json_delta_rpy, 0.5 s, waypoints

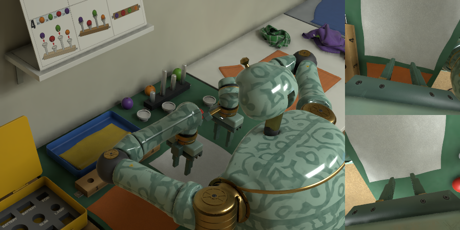R 405 -227 59, -1 0 -100, 100 -4 -1, 41. L 414 -20 60, 1 0 -100, -100 4 -1, 40. Base. Camera -288 949 1172, 49 -63 -60, -75 -66 7

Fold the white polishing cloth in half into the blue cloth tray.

{"right": {"position": {"x": -1.3, "y": 0.5, "z": -43.6}}, "left": {"position": {"x": 1.2, "y": 2.0, "z": -45.3}}, "base": {"forward": 0.0, "left": 0.2, "turn_left": 0.0}}
